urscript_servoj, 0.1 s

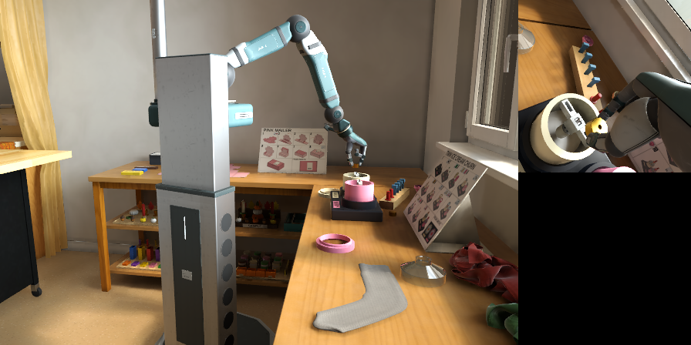R joints 45 54 105 -16 1, 473 -392 941, 0 1 -100, 70 -71 0, 10, tips 15 28 124, 16 63 125, 6 44 63. Torso joints 815. Base. Camera -1167 -914 1224, 84 51 -19, 52 -86 -1
servoj([0.7863, 0.9426, 1.8406, -0.2842, 0.0120])
rq_move(228)
set_thumb([0.015, 0.028, 0.124])
set_index([0.016, 0.063, 0.125])
set_middle([0.006, 0.044, 0.063])
set_torso([0.815])
set_base([0.000, 0.000, 0.0000])

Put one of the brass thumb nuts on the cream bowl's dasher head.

servoj([0.7646, 0.9693, 1.7887, -0.2588, 0.0282])
rq_move(255)
set_thumb([0.016, 0.041, 0.121])
set_index([0.017, 0.050, 0.121])
set_middle([0.006, 0.044, 0.064])
set_base([0.000, 0.000, 0.0001])
